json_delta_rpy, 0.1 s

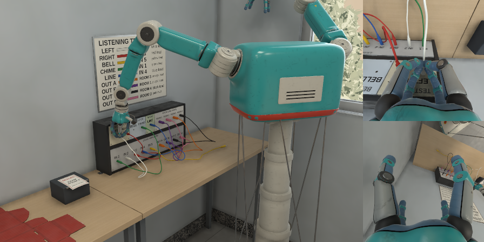R 479 -91 1518, 14 10 -98, -17 98 7, 126, tips 0 -73 123, 72 0 123, 0 72 123, -72 0 123. L 236 684 958, 17 10 -98, -98 16 -15, 4, tips 0 7 121, 6 0 122, 0 -11 124, -12 0 124. Base. Camera -1316 776 1485, 93 -23 -29, -24 -97 -1

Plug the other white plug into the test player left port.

{"left": {"position": {"x": -0.4, "y": 0.1, "z": 0.1}, "grip": 0.00, "thumb": {"thumb_x": 0.0, "thumb_y": 11.5, "thumb_z": 7.0}, "index": {"index_x": 16.0, "index_y": 0.0, "index_z": 11.5}, "middle": {"middle_x": 0.0, "middle_y": -17.0, "middle_z": 12.0}, "ring": {"ring_x": -16.5, "ring_y": 0.0, "ring_z": 12.0}}}
